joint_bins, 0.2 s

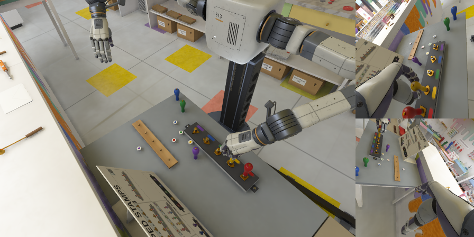R joints -39 117 42 97 129 -55 -32, 539 -319 1113, 0 0 -100, 65 76 0, 96, tips 15 -12 123, 21 106 124, 4 106 125, -13 107 122, -28 104 102. L joints 108 79 -117 107 111 -48 -36, 492 341 962, 0 1 -100, -60 80 0, 20, tips 16 -29 124, 24 -64 125, 7 -65 125, -10 -42 56, -22 -42 51. Torso joints 695. Base. Camera 885 500 1638, -42 -48 -77, -71 70 -5

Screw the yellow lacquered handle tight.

128 128 128 129 128 129 128 255 128 128 128 128 128 128 128 128 128 128 128 128 128 128 128 114 111 140 99 169 90 41 14 128 128 128 128 128 128 128 128 128 128 128 128 128 128 128 129 128 128 128
